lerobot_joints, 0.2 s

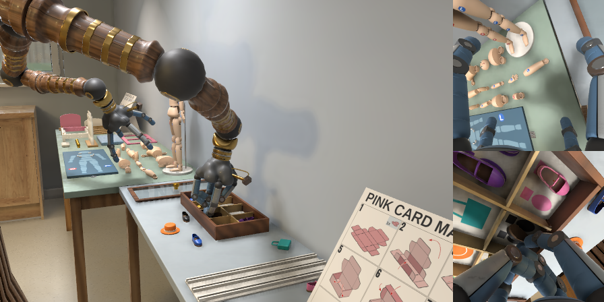R joints 30 70 -111 85 84 -74 -114, 612 -90 35, -22 3 -97, -96 14 23, 0, tips 0 35 114, 5 -1 174, 0 -8 139, -17 1 180. L joints 107 69 -129 144 8 -81 165, 447 467 180, 52 35 -78, 45 -89 -10, 195, tips 0 110 179, 110 0 179, 0 -110 179, -110 0 179. Torso joints 460. Base. Camera 278 -1301 500, 30 93 -21, 95 -31 0
{"right_j1.pos": 30.4, "right_j2.pos": 70.4, "right_j3.pos": -110.8, "right_j4.pos": 85.2, "right_j5.pos": 83.5, "right_j6.pos": -73.5, "right_j7.pos": -113.8, "right_grip.pos": 0, "right_thumb_x.pos": 0.0, "right_thumb_y.pos": 34.8, "right_thumb_z.pos": 114.3, "right_index_x.pos": 4.7, "right_index_y.pos": -1.2, "right_index_z.pos": 173.5, "right_middle_x.pos": 0.0, "right_middle_y.pos": -8.0, "right_middle_z.pos": 139.2, "right_ring_x.pos": -17.0, "right_ring_y.pos": 0.7, "right_ring_z.pos": 179.9, "left_j1.pos": 107.1, "left_j2.pos": 69.0, "left_j3.pos": -129.3, "left_j4.pos": 144.2, "left_j5.pos": 7.7, "left_j6.pos": -81.2, "left_j7.pos": 165.1, "left_grip.pos": 100, "left_thumb_x.pos": 0.0, "left_thumb_y.pos": 109.7, "left_thumb_z.pos": 178.8, "left_index_x.pos": 109.8, "left_index_y.pos": 0.0, "left_index_z.pos": 178.8, "left_middle_x.pos": 0.0, "left_middle_y.pos": -109.8, "left_middle_z.pos": 178.8, "left_ring_x.pos": -109.8, "left_ring_y.pos": 0.0, "left_ring_z.pos": 178.8, "t1.pos": 460.4, "forward.pos": 0.0, "left.pos": 0.0, "turn_left.pos": 0.0}

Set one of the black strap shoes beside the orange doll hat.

{"right_j1.pos": 30.3, "right_j2.pos": 70.5, "right_j3.pos": -110.7, "right_j4.pos": 85.2, "right_j5.pos": 83.6, "right_j6.pos": -73.8, "right_j7.pos": -113.8, "right_grip.pos": 0, "right_thumb_x.pos": 0.0, "right_thumb_y.pos": 34.2, "right_thumb_z.pos": 120.5, "right_index_x.pos": -8.2, "right_index_y.pos": -1.2, "right_index_z.pos": 164.6, "right_middle_x.pos": 0.4, "right_middle_y.pos": -16.2, "right_middle_z.pos": 127.1, "right_ring_x.pos": 1.0, "right_ring_y.pos": 0.3, "right_ring_z.pos": 169.9, "left_j1.pos": 107.1, "left_j2.pos": 69.0, "left_j3.pos": -129.2, "left_j4.pos": 144.2, "left_j5.pos": 7.7, "left_j6.pos": -81.3, "left_j7.pos": 165.1, "left_grip.pos": 100, "left_thumb_x.pos": 0.0, "left_thumb_y.pos": 109.7, "left_thumb_z.pos": 178.8, "left_index_x.pos": 109.8, "left_index_y.pos": 0.0, "left_index_z.pos": 178.8, "left_middle_x.pos": 0.0, "left_middle_y.pos": -109.8, "left_middle_z.pos": 178.8, "left_ring_x.pos": -109.8, "left_ring_y.pos": 0.0, "left_ring_z.pos": 178.8, "t1.pos": 460.2, "forward.pos": 0.0, "left.pos": -0.1, "turn_left.pos": 0.0}
